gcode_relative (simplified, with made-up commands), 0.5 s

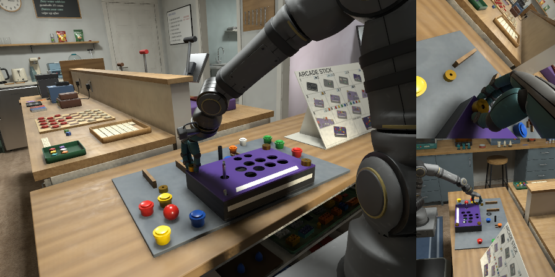R 502 104 78, -2 0 -100, 100 -1 -2, 18, tips 12 25 104, 21 55 105, 6 56 105. Base. Camera -64 377 358, 83 -47 -31, -51 -86 -6

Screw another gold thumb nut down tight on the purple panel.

G91 G1 X0.5 Y0.3 Z1.6 A-0.1 B-0.3 C-50.8 S3.5
